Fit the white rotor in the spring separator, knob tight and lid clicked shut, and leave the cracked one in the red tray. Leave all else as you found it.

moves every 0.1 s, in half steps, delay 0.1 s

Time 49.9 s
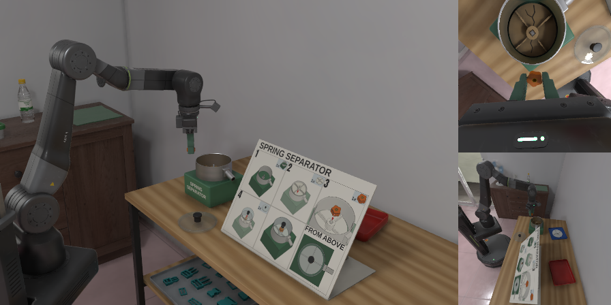C522 R468655639500600500500500400028e395567590

R425520497501538501500
R431532497500538500500
R436542497500540500500
R445550497500540500500
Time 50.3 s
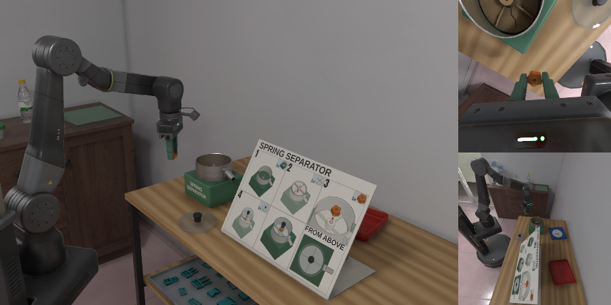C522 R454662638500600500471500404028e387564586

R452556498501538501500
R458562498501538501500
R460564498500538500500
R469560498500532500500
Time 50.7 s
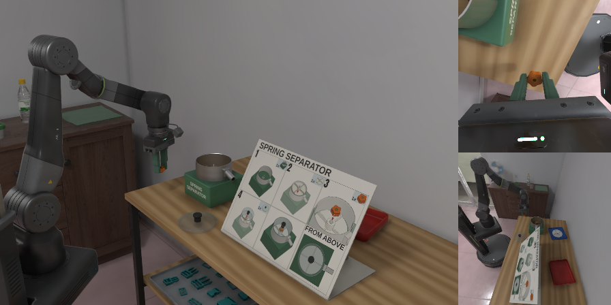C522 R444675638500600500445500416028e386564588

R476552499500528500500
R484544499500524500500
R490538499500518500500
R496538499501512501500
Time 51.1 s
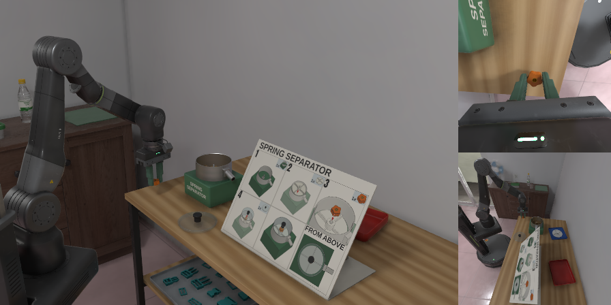C522 R441686638500600500431500427028e388566592

R497540500501508501500
R499542499500504500500
R499536499
R499522499
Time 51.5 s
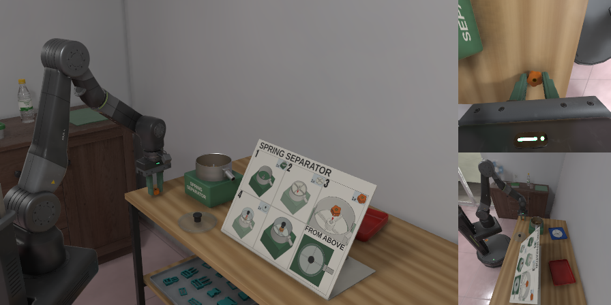C522 R441694637500600500428500430028e392568597

hold
hold
R499500499500500500515
hold
hold
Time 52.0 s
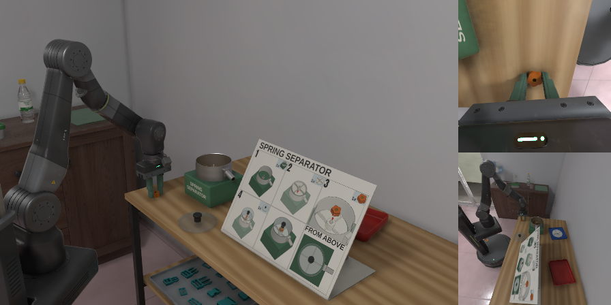C522 R441695637500600500428500430028e392568598

hold
hold
hold
R500470500501498499500
R500440500501492499500
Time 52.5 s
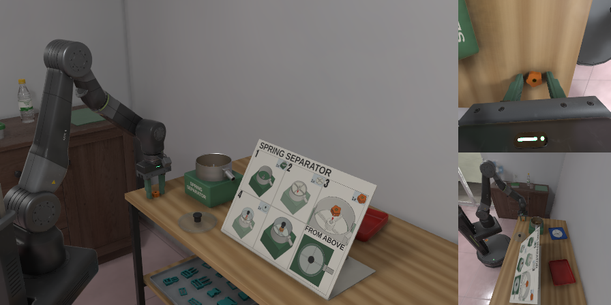C522 R441695637500600500429500430043e391568597

R507414498500482500500
R520404500500472500500
R535402501500468500500
R548406499500468500500
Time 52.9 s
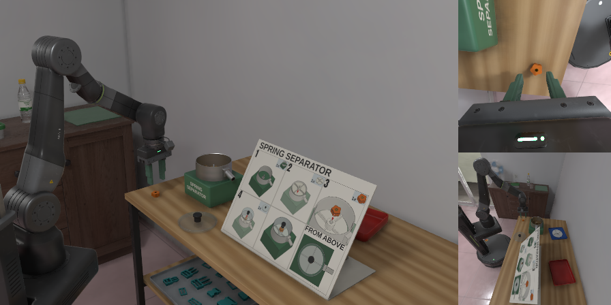C522 R444676638500600501440501420043e386564588

R561414500499468499500
R571424502499468499500
R583442503499470501500
R595458503499472501500
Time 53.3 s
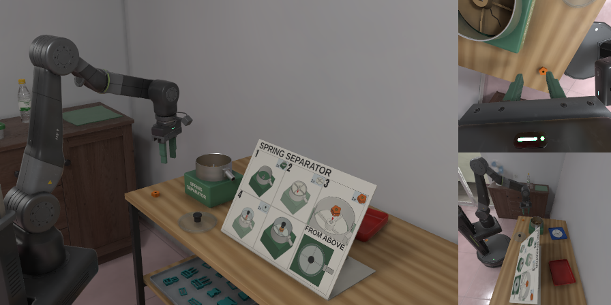C522 R458659638500600501461501408043e390565588

R602476504500472500500
R603490503501472499500
R599502501500476497500
R588510501499480499500
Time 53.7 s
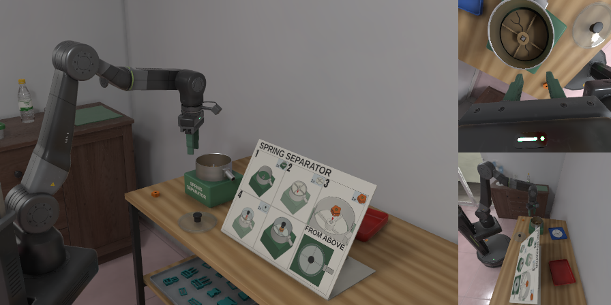C522 R480654639499600501481500402043e405571595

R559522502500486500500
R530532501501494499500
R508522500
hold
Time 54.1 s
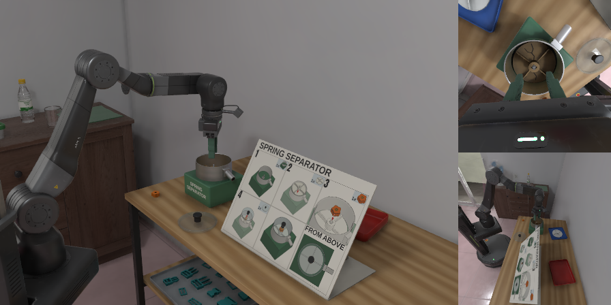C522 R491660639499600500489500401043e412576598

hold
hold
hold
R499518499
R499536499
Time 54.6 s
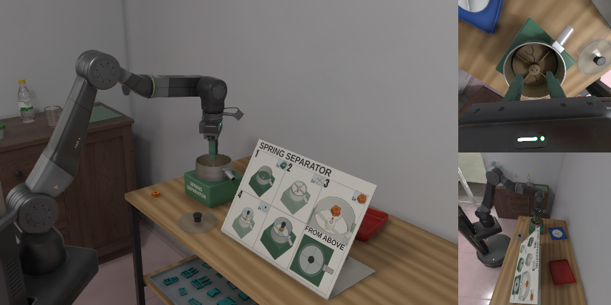C522 R491660640500600500489500401043e413576598

R499542499
R499536499
R496530499
R496526499
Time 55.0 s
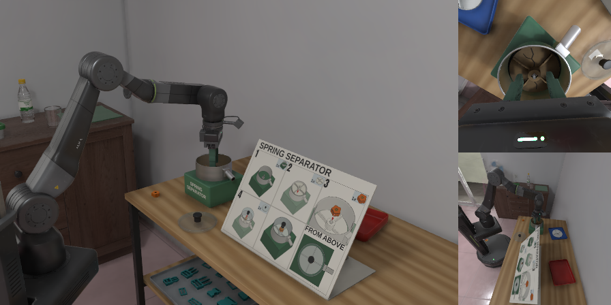C522 R492669640500600500489500401043e414578600

R499514499
R499504499
hold
R497498500500500500460
